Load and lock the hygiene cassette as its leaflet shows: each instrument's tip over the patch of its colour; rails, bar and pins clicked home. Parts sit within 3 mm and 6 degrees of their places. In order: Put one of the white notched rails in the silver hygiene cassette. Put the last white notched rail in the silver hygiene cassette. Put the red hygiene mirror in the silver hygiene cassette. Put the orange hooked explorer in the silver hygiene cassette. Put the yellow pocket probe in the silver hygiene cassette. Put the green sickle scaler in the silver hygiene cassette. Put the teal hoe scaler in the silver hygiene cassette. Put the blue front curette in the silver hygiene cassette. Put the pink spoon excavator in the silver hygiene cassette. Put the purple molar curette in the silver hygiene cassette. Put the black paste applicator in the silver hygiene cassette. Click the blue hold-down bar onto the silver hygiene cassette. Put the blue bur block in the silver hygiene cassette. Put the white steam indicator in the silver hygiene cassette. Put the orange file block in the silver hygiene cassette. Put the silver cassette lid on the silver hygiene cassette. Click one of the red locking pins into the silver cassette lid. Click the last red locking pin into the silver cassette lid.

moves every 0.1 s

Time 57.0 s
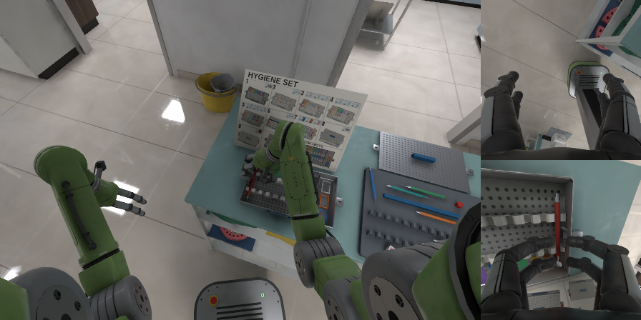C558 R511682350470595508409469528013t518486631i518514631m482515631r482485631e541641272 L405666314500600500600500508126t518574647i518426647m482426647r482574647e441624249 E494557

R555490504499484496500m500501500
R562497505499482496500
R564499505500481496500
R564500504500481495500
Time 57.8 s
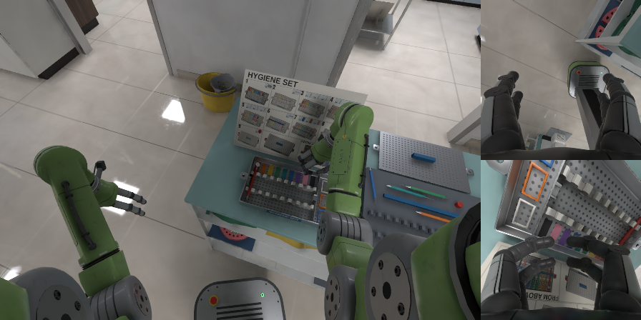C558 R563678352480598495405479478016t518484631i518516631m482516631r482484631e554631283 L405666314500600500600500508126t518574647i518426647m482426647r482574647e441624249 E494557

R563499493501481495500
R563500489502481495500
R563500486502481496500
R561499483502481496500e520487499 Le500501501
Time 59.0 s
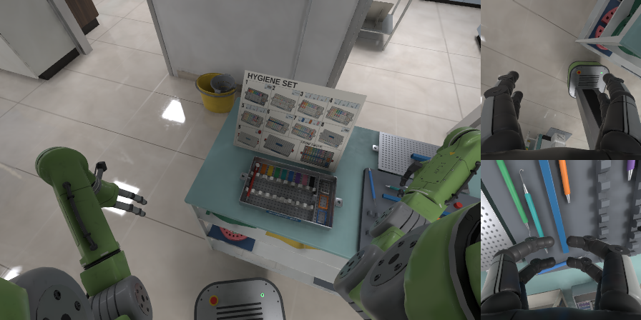C558 R638679328497600497449496414016t518484631i518516631m482516631r482484631e581621281 L405667314500600500600500508126t518574647i518426647m482426647r482574647e440626249 E494557

R545503480503485498500
R533507485503489498500
R520510491502494498500
R508510495
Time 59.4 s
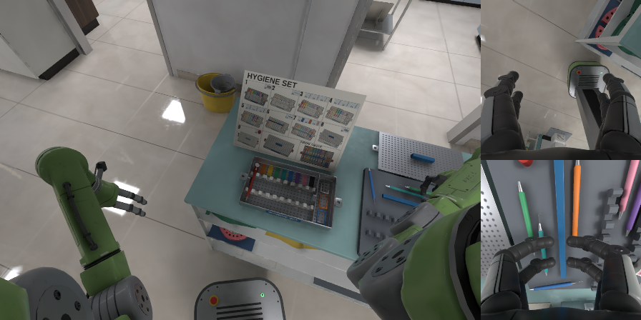C558 R652681322499600500463500407016t518484631i518516631m482516631r482484631e589619280 L405667314500600500600500508126t518574647i518426647m482426647r482574647e440626250 E494557

R502506498500499499500
R499504499
R499502499
hold
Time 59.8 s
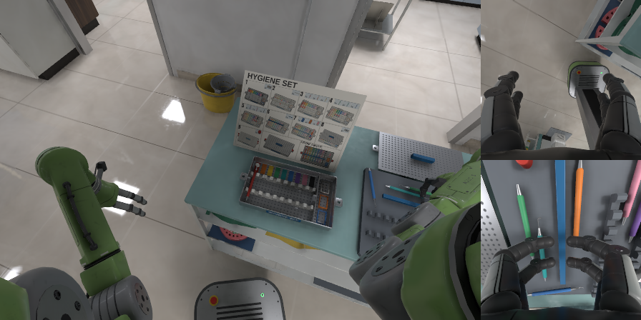C558 R654684322500600500464500407016t518484631i518516631m482516631r482484631e589619279 L405667314500600500600500508126t518574647i518426647m482426647r482574647e440626249 E494557

hold
hold
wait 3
R498499499
hold
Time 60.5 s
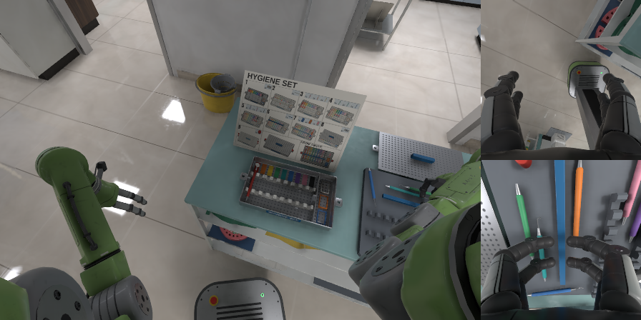C558 R653685322500600500464500407016t518484631i518516631m482516631r482484631e589619279 L405667314500600500600500508126t518574647i518426647m482426647r482574647e440626249 E494557

hold
hold
R499503498e500508500
R499508498e500509499
R499513498e500506499
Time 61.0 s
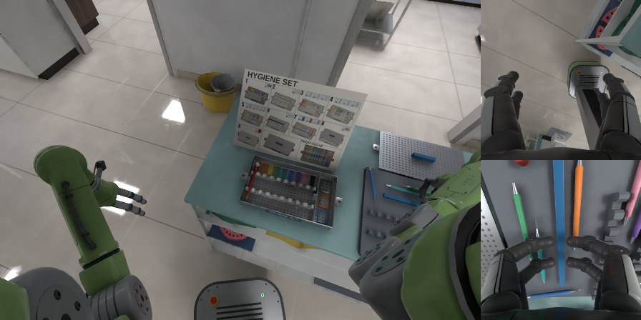C558 R653685321500600500464500407016t518484631i518516631m482516631r482484631e589620279 L405665314500600500600500507126t518574647i518426647m482426647r482574647e440625250 E494557

R500514499
R500513498
R499508499
R499503499
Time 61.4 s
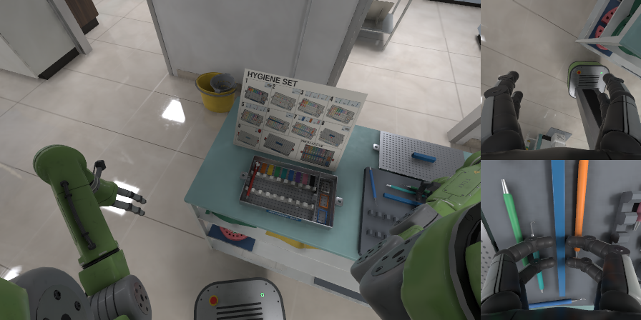C558 R653690321500600500464500407016t518484631i518516631m482516631r482484631e589621279 L405665314500600500600500508126t518574647i518426647m482426647r482574647e440625250 E494557

hold
hold
Rt500504500i500497500m500497500r500503500
Rt500506500i500495500m500495500r500506500
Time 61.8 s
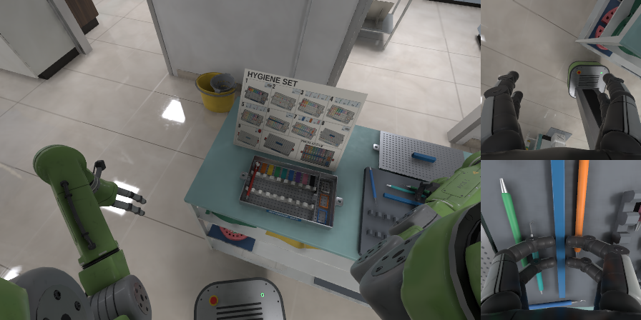C558 R653691321500600500464500407014t518485631i518515631m482515631r482484631e589621279 L405665314500600500600500508126t518574647i518426647m482426647r482574647e440625250 E494557

Ri500495500m500495500
Rt500504500i500495500m500495500r500506500
Rt500499499i500499499m500499499r500501499
Rt500502497i500494496m500494496r500506496
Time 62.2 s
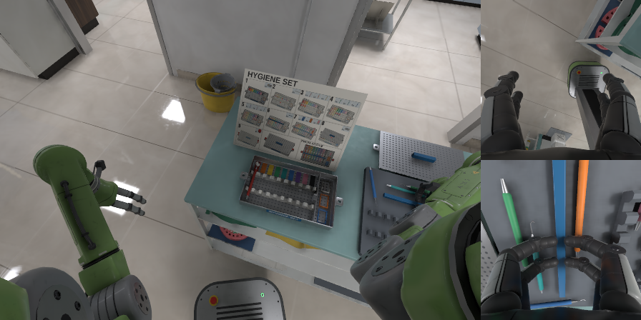C558 R654691321500600500464500407008t518488631i518513631m482512631r482488632e589621279 L405665314500600500600500508126t518574647i518426647m482426647r482574647e440625250 E494557

hold
Rt500503498
Rt500504498i500493496m500493496r500508496
Rm500492496
Rt500505497i500492495r500509495
Ri500491495m500491495r500510495
R500496501t500506497i500490495m500490495r500511494
R501493503i500489494m500489494r500512494
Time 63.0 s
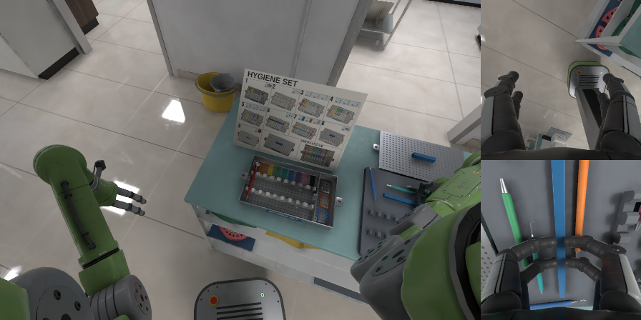C558 R653691321500600500464500407008t518488630i518512631m482512631r482488631e589621279 L405665314500600500600500508126t518574647i518426647m482426647r482574647e440625250 E494557

R502494508t500507496i500488493m500488493r500513493
R503497510
R503500508t500508495i500487492m500487492r500514491
R501503503t500506496i500489494m500489494r500511493
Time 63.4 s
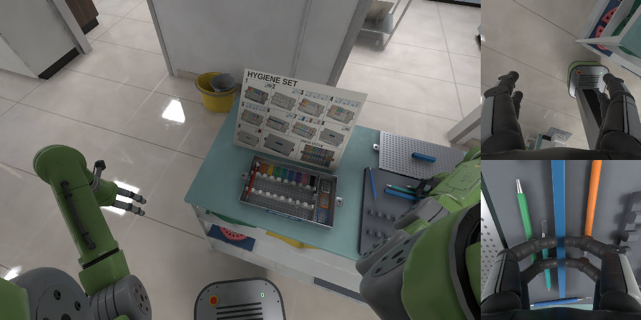C558 R655689325500600500464500407008t518488631i518512631m482512631r482488631e591618282 L405665314500600500600500508126t518574647i518426647m482426647r482574647e440625250 E494557

R499503500t500502499i500496498m500496498r500504498
Rt500499500i500501500m500501500r500499500
Rt500498500
Rt500497500i500503500m500503500r500498500
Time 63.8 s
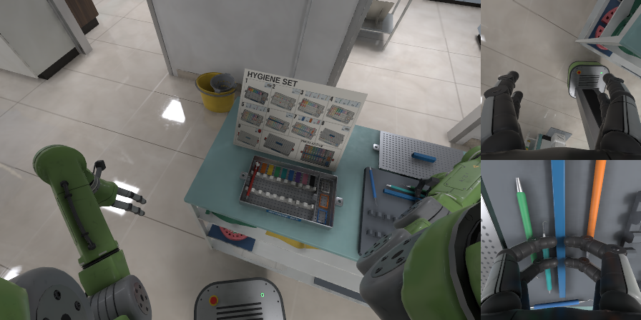C558 R655690325500600500464500407009t518487631i518513631m482513631r482487631e591618282 L405665314500600500600500508126t518574647i518426647m482426647r482574647e440625250 E494557

Rt500497500i500504500m500504500r500496500
Ri500503500m500503500
hold
hold
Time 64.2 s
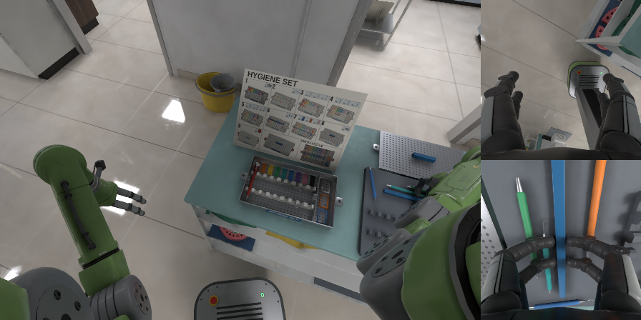C558 R655691325500600500464500407016t518484631i518516631m482516631r482484631e591618282 L405665314500600500600500508126t518574647i518426647m482426647r482574647e440625250 E494557

hold
R500495499
R500490499
R499486499
R499482498
